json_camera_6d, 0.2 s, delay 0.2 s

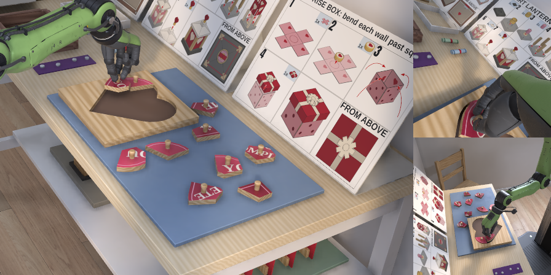R -199 -143 1539, -9 81 57, 50 -46 73, 4, tips 15 37 125, 24 56 126, 7 56 126, -10 41 61. Base. Camera 795, 9 -84 -54
{"arm": {"position": [-0.199, -0.143, 1.539], "rotation": [-0.864, -0.349, 0.363, 0.496, -0.464, 0.734], "gripper": 0.004, "thumb": [0.015, 0.037, 0.125], "index": [0.024, 0.056, 0.126], "middle": [0.007, 0.056, 0.126], "ring": [-0.010, 0.041, 0.061]}, "base": [0.000, 0.000, 0.000]}

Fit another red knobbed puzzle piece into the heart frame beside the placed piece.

{"arm": {"position": [-0.200, -0.133, 1.547], "rotation": [-0.863, -0.350, 0.365, 0.498, -0.462, 0.734], "gripper": 0.000, "thumb": [0.015, 0.042, 0.123], "index": [0.023, 0.053, 0.124], "middle": [0.006, 0.055, 0.124], "ring": [-0.010, 0.041, 0.061]}, "base": [0.000, 0.000, 0.000]}
